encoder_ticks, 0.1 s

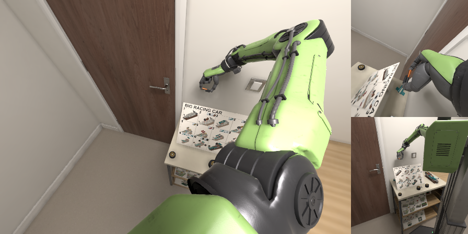R joints -48 111 64 54 90, 453 -536 366, -4 13 -99, 84 54 4, 26, tips 15 19 124, 15 74 125, 6 45 62, -10 43 56. Torso joints 894. Base. Head -38 52. Camera 109 -47 842, 49 -38 -79, -61 -79 0
1503,3308,2772,2659,3075,26,15,19,124,15,74,125,6,45,62,-10,43,56,894,0,0,2048,1616,2640

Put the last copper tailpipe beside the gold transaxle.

1493,3274,2762,2616,3090,11,17,39,119,18,53,120,6,45,62,-10,43,56,896,0,0,2048,1617,2640
